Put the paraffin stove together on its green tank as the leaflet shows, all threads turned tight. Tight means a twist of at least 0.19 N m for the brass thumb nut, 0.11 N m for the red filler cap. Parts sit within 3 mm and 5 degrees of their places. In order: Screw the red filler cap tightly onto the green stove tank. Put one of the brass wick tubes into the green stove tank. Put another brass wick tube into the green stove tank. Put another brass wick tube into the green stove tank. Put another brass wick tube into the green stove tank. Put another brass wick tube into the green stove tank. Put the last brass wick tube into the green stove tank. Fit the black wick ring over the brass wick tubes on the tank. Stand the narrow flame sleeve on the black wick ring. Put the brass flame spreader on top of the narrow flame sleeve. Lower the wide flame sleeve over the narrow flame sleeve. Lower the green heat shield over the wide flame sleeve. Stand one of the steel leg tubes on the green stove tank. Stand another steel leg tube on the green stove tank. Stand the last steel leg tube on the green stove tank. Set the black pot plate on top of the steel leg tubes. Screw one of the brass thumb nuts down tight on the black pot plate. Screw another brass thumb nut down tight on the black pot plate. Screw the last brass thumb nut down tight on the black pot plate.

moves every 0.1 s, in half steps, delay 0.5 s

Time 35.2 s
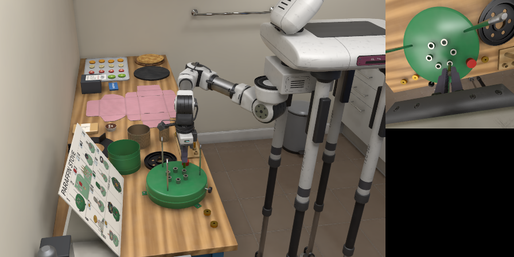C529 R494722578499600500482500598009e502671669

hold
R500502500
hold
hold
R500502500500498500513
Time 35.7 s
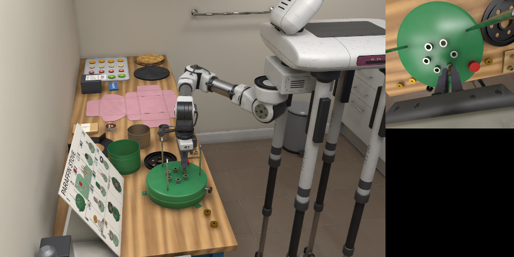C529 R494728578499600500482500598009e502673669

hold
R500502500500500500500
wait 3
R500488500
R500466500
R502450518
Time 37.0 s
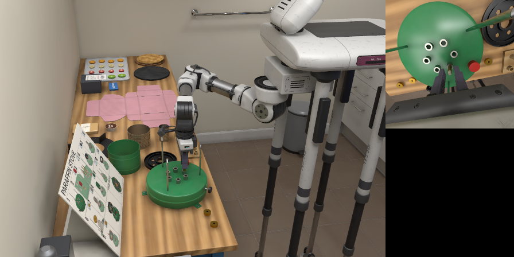C529 R494724578499600500481500598022e503671670

R518496621e626492584
R518498621e631500574
R518506619e630514560
R517516617e634502547
R516534609e627506536
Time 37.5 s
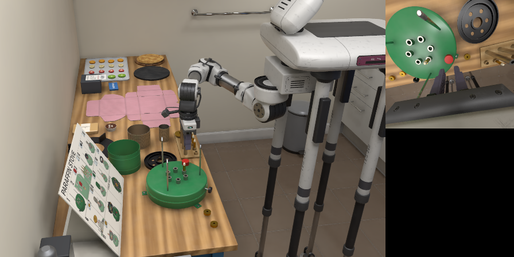C529 R498716601499600499482501598022e524671691

R515554597e609522524
R510568571e578542515
R505566542e543538507
R502548518e516530502
R500524504e502514500
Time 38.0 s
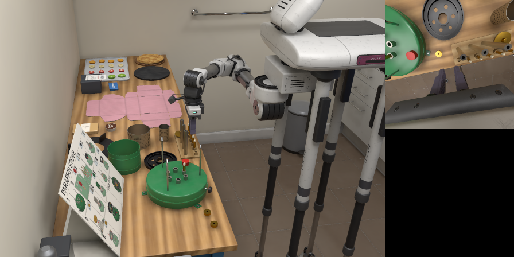C529 R501717628499600499481501598022e551672704

hold
hold
R500500500
R500504500
R500522500
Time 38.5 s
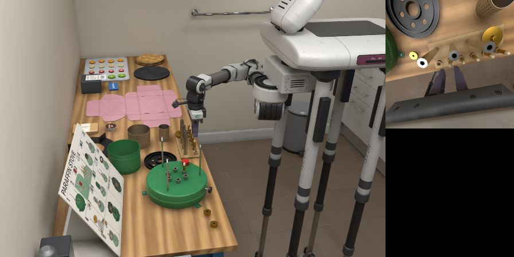C529 R503731644499600500481500598022e569680707

R500540500
R500546500
R500538500
R500522500
R500510500
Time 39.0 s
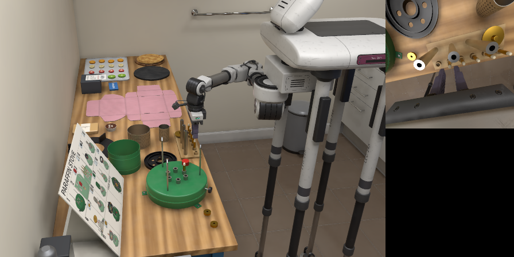C529 R503733644499600500482500598022e569681707

hold
hold
hold
R500498500500500500478
hold
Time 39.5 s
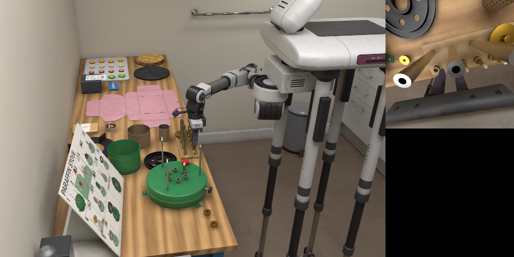C529 R503741644499600500482500598022e569684707

R500500500
hold
hold
hold
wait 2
R500488500
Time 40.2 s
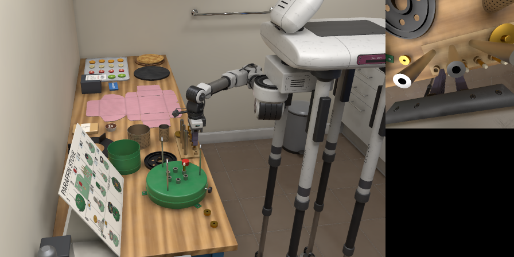C529 R503741644499600500482500598016e569684707

R500466500
R500438496
R499412490500498500500
R497402472500492500500
R494406450500486500500
R491426422500478500500
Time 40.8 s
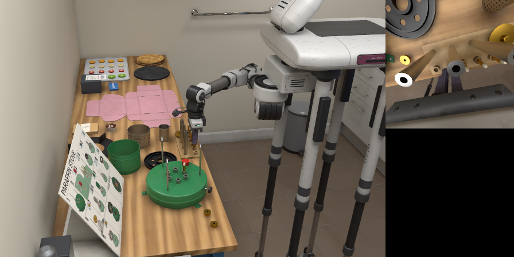C529 R503740644499600500482500598009e569684707

R489450403500474500500
R488472391500470498500
R487482387500470498500
R487486385498468500500
R489488385498470502500
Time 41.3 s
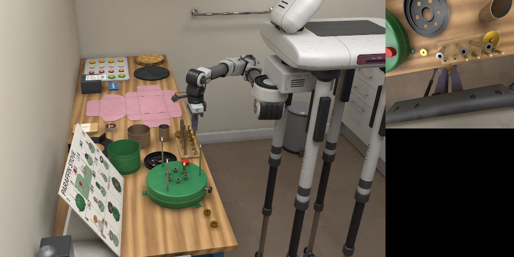C529 R503717635499600500473499596009e559671705

R489488387498470500500
R487488387500470500500
R487490387500468500500
R489494385498468500500
R490510394498472500500e427490408
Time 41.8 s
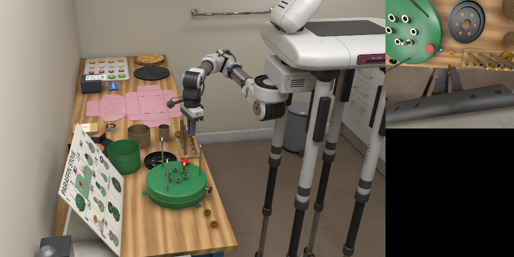C529 R500712609499600500451499587009e535664696

R490534411498476500500
R493552436500482500500
R496558464
R498546486
R500522498498500502500
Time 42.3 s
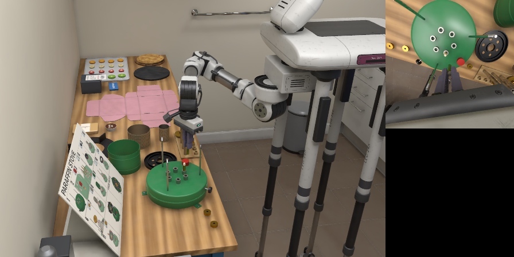C529 R497710578499600500428500570009e505659669

R500504500
hold
hold
R498512500
R498522500
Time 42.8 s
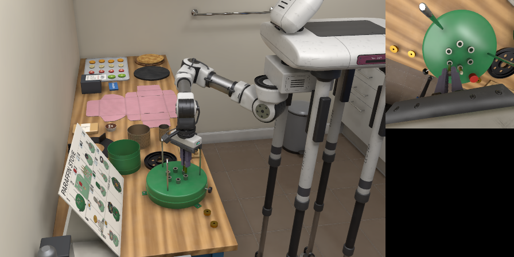C529 R496721569500600500423500564009e499662661

R500528500500498498500
R500524500
R500522500500500500500
R500520500
R500514500
hold
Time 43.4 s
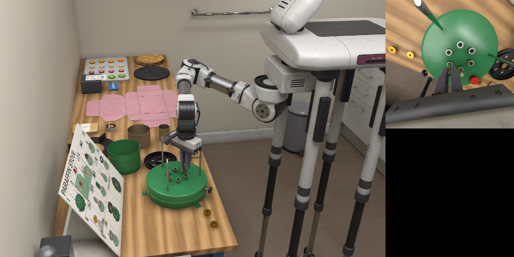C529 R496724569499600499423500564009e498665661

R500502500
hold
hold
R500502500500500500513
hold
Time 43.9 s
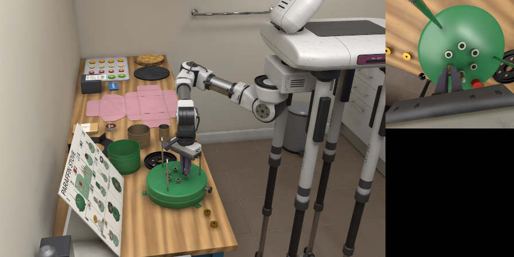C529 R496728569499600499423500563009e498666661

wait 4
R500488500
R500468500
R502454516500504500500
R503450544500510500500
R504458574500518500500
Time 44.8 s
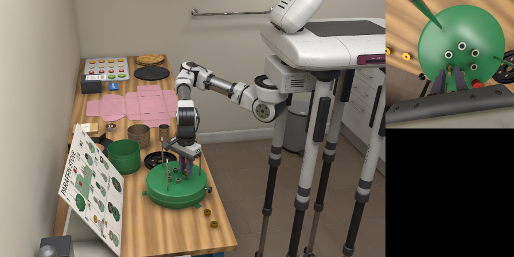C529 R496728569499600499423500563022e498666661

R507470596500522500500
R508482608502526500500
R509490614502528500500
R509494614500528498500
R509496614500526498500
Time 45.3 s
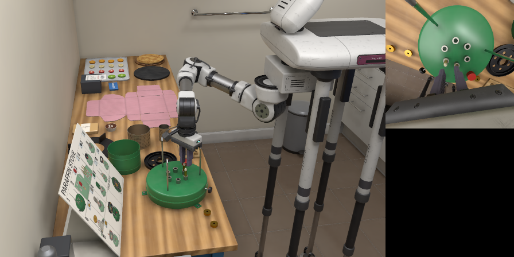C529 R496719577499600499427500568022e504662668

R509496614500526500500
R509496614502526500500
R507500614502528500500
R507504612502528500500
R509512612500528500500
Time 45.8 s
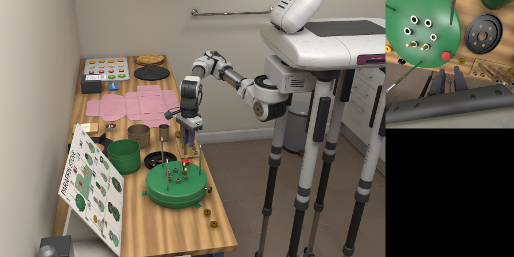C529 R498716602499600499442500582022e522663687

R508522610500526500500
R508538602502524500500e595526517
R506554590502522500500
R505562566502516500500
R502562538500508500500
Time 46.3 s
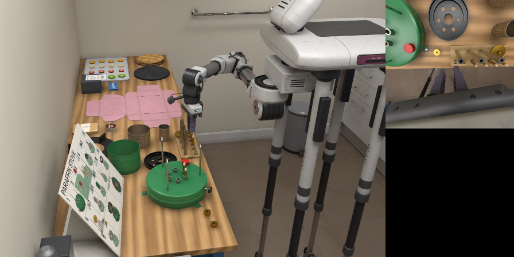C529 R500716630499600500463500593022e550668703

R500544514
R500522504500502500500
hold
R500500500
hold
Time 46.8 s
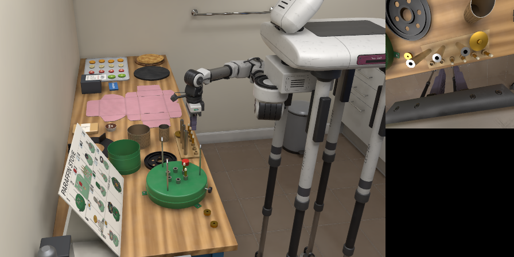C529 R501729653499600500481500598022e574678707

hold
hold
R500520500
R500542500
R502550500
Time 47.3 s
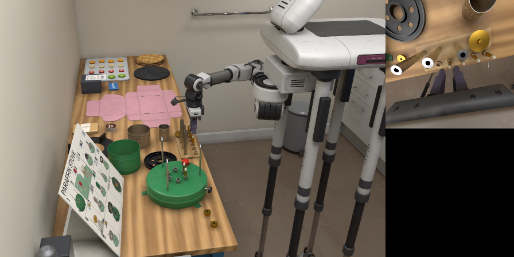C529 R501732653499600500482500598022e575680707

R500540500
R500522500
R500508500
hold
hold
R500500500500500500478
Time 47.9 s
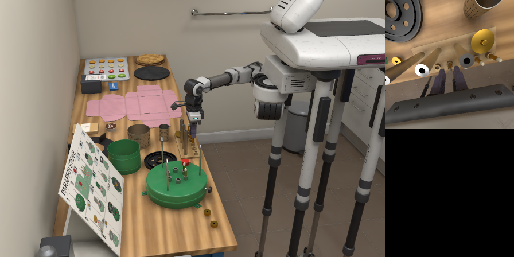C529 R501739653499600500482500598022e575684707

hold
hold
hold
hold
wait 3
R500488500
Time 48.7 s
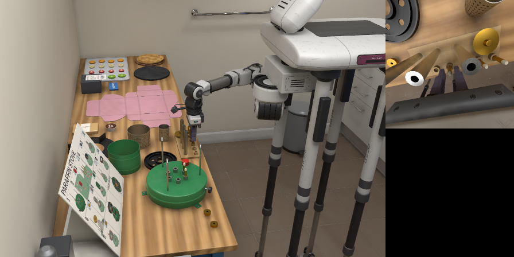C529 R501741653499600500482500598019e575684707

R500466500
R500436496
R499408488
R497396472
R493396455
R490410433
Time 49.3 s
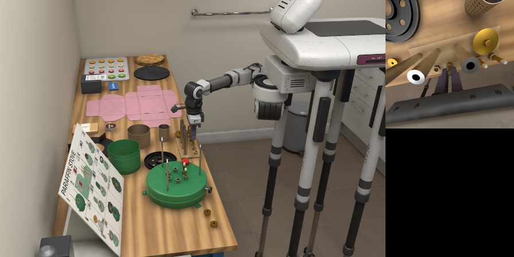C529 R501740653499600500482500598009e575684707

R486428413
R484450397
R483468389
R483484385
R483498383
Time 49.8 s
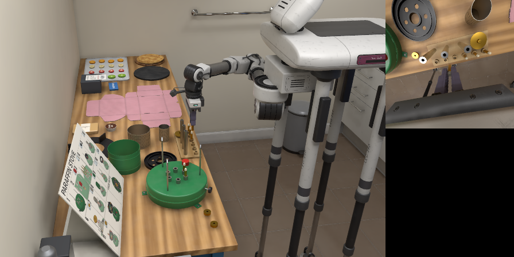C529 R500715644499600500482500598009e567669706

R483506383
R483508383e395466429
R483508383e400468421
R483510383e406472414
R483514385
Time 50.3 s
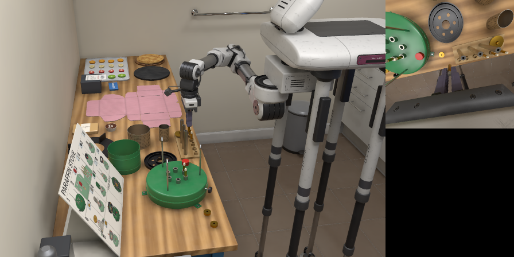C529 R497707620499600500482500598009e546659700

R483516385
R483524389
R484534393
R486542413
R491546443
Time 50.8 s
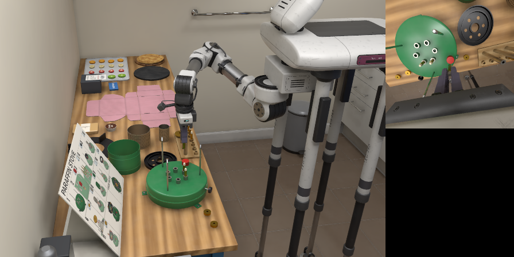C529 R493710588500600500482500598009e515650676

R495538472
R499520490
hold
hold
hold
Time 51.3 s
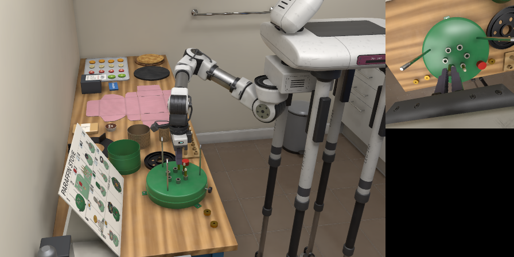C529 R490717565500600500481500598009e501651657

R500512500
R500522500
R502528500
R500526500
R500522500
R500520500
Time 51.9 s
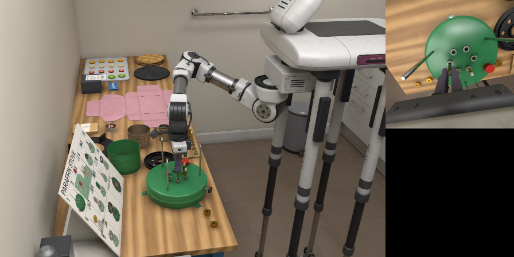C529 R489721563499600499481501598009e498653654

hold
R500506500
hold
hold
R500502500500500500513
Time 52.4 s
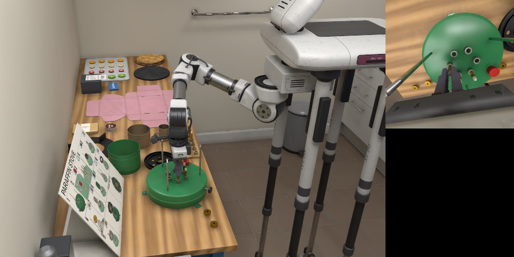C529 R489727563500600499481501598009e497656654

hold
hold
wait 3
R500488500
R500466500
R502452518
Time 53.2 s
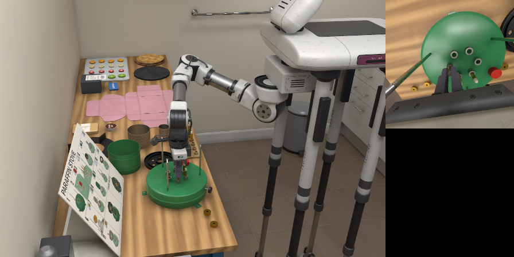C529 R489728563499600499481501598020e497657653

R505450548
R509460579
R512472601
R513484613
R513490617
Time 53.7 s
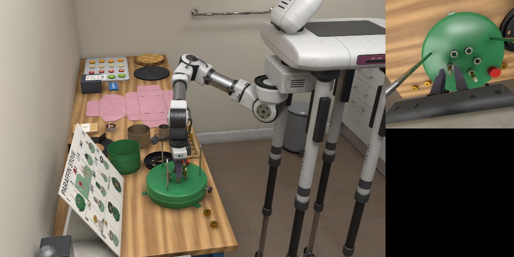C529 R489724563499600499481501598022e498654655

R513494617502502500500
R513496617e598510587
R513496617e604512579
R513498617500502498500e609518572
R511498615
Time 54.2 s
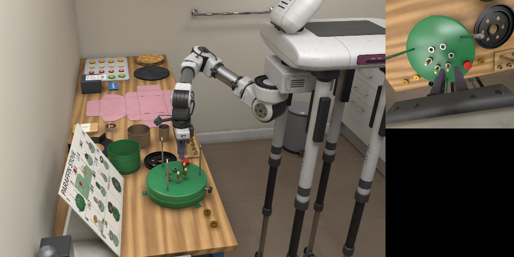C529 R492717586499600499481501598022e514653677

R513500617
R513500617
R513504617502502500500
R511510615
R513520613
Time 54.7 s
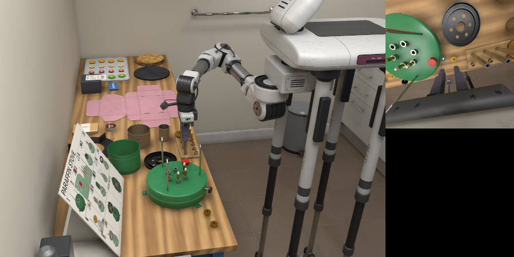C529 R495716615499600499483501599022e541658697

R512536605
R511556593
R508566570502502500500
R505564542
R500546516
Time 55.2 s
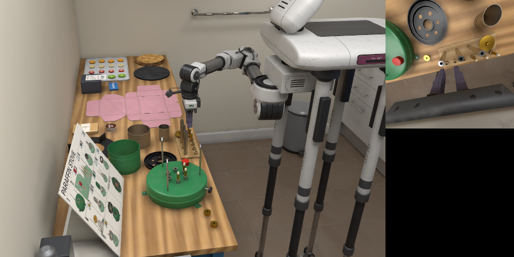C529 R497716641499600500484500599022e563664705

R498522504
hold
hold
hold
hold
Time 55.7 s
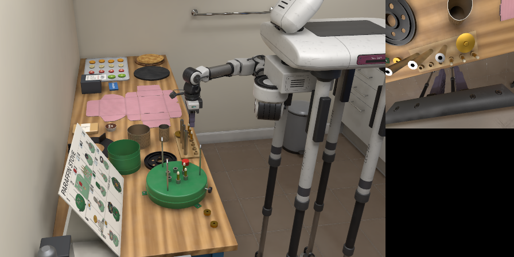C529 R500730662499600500485500599022e579675707

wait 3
R500522500
R500542500
R500548500
R500538500
R500522500
R500510500
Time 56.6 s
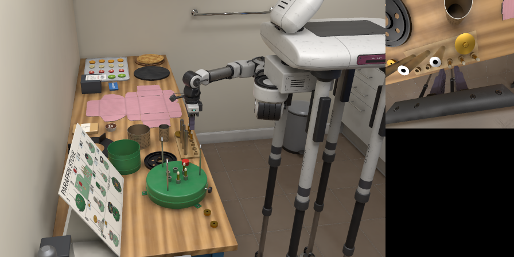C529 R499732662499600501485499599022e579675707

hold
hold
hold
R500500500500500500478
hold
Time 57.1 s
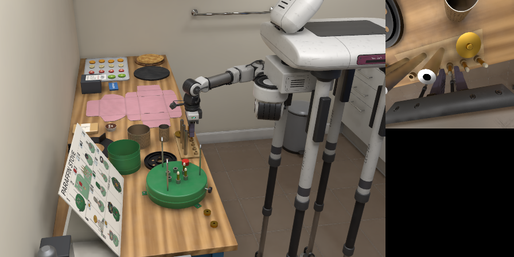C529 R499741662499600500485500599022e579680707

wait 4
R500488500
R500468500
R500440498
R499416492
R496400482
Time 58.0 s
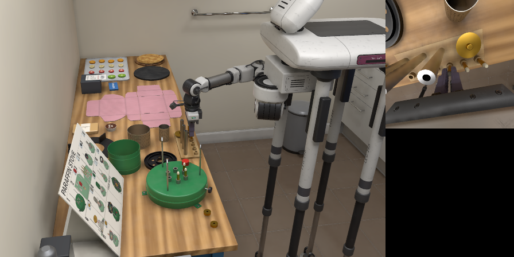C529 R499741662499600500485500599009e579680707

R494398468
R490406451
R488420431
R484440411
R483462401
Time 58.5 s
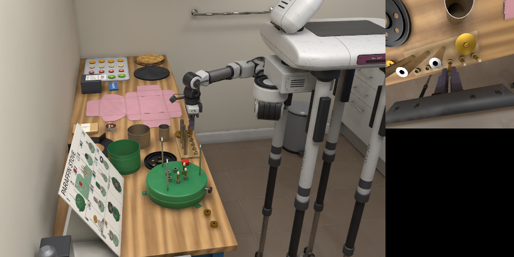C529 R499728661499600501485499599009e578672707

R480482394498500500500e413462476
R480498392e408466470
R479508390e403470463
R482514391
R482518391
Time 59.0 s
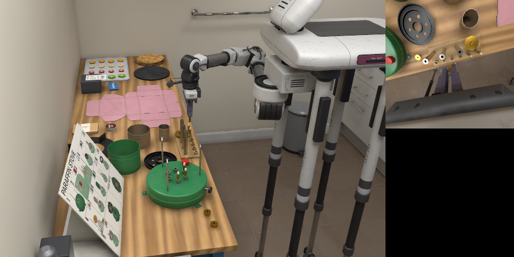C529 R497708645499600501485499599009e563659704

R480520394
R480522394
R480524394e396520435
R480528396e398532431
R483534399
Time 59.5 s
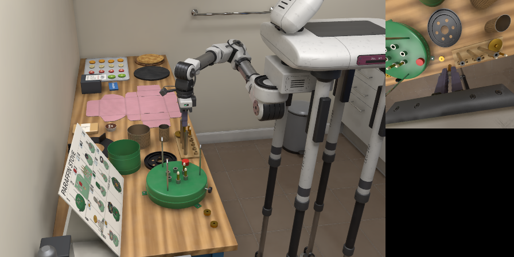C529 R492708618499600500485500599009e538652694

R485536417
R489536443
R494528468
hold
hold
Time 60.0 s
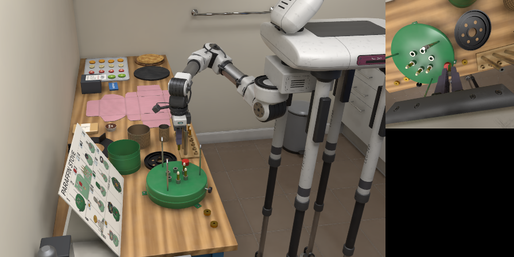C529 R487715592500600500485500599009e513655677

hold
hold
R500512500
R500522500
R500528500
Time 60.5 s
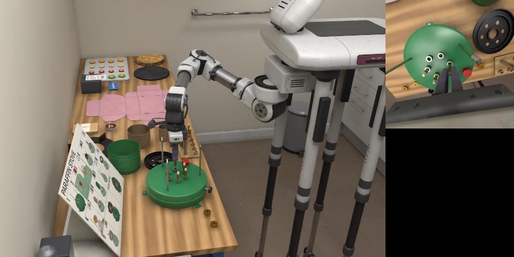C529 R486721581499600499485500599009e507656670

R500524500
R500522500
R502520500
R502514500
hold
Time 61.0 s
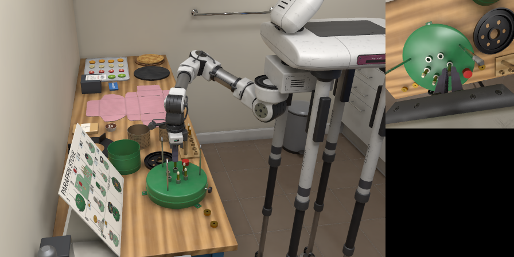C529 R486723581499600499485501599009e506657670

hold
R498502500500500500513
hold
hold
hold
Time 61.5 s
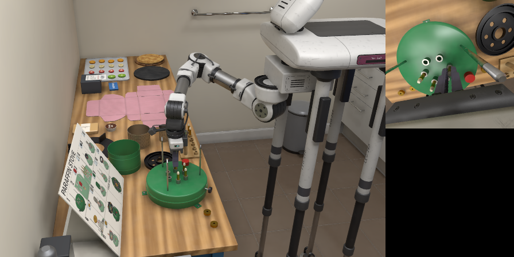C529 R486728581499600499485500599009e505660670

hold
hold
R500488500
R500468500
R501450512
R506442534
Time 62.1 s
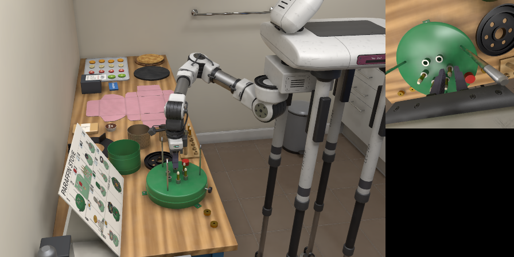C529 R486728581499600499485501599022e505660670

R509446561500502500500
R512458587
R516476603500504500500
R517486611
R517494611500504500500
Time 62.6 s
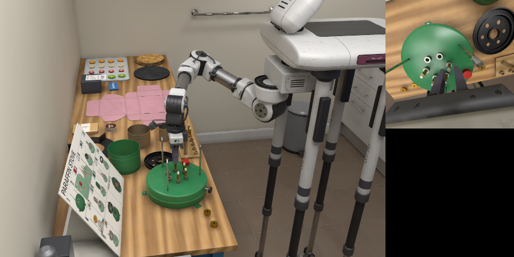C529 R486722582499600499485501599022e507657670

R515498611502504500500
R515500611502504498500
R515500611502504498500
R517502611500504500500e605518542
R517504611500504500500
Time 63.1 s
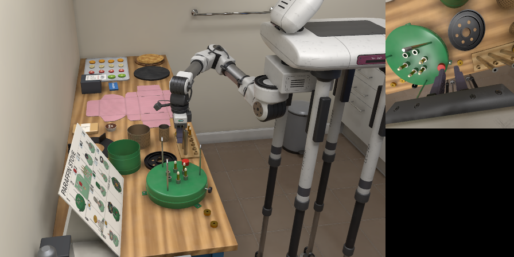C529 R489713608499600499487501599022e530657691

R516506609502504500500
R514510609502504500500
R514520609502504500500
R514528607
R513542597500504500500
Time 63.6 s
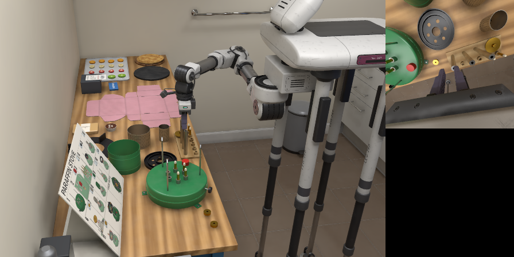C529 R493714633499600499490501600022e550662701

R512558585
R509564561
R504560534
R502544514
R500522504
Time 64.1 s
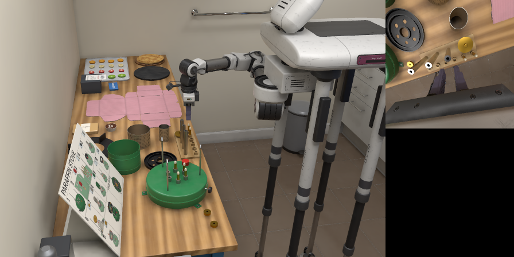C529 R496718661499600500493500600022e573669707

hold
hold
R500520500
R500542500500502500500
R500550500
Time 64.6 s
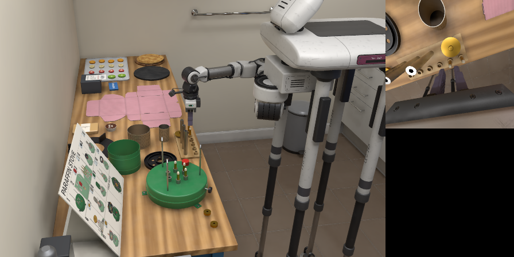C529 R498732672499600500495500600022e582678707

R498538500
R500522500
hold
hold
hold
